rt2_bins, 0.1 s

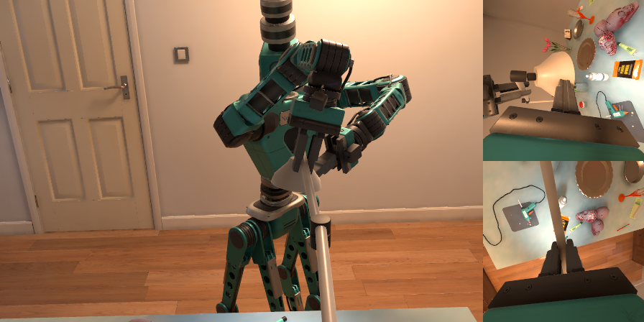R 489 -440 1280, -7 -30 -95, -69 -67 26, 15. L 419 -319 1208, -7 -95 -30, 2 30 -95, 0. Camera 1041 -1104 1633, -69 63 -37, 69 72 -5

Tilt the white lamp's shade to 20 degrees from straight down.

0 128 128 128 128 128 128 254 128 127 127 128 128 128 254
